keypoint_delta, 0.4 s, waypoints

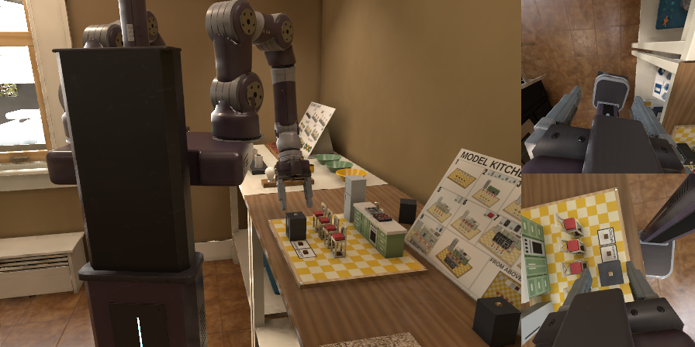R 95 380 984, 9 88 -47, -98 1 -18, 64. L -312 330 1330, 0 100 0, 100 0 -8, 94. Base. Camera 493, -1 28 96, 100 2 0

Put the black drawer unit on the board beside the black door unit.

R573445485484520533482518549 L499500500501500500501500500 B500500500
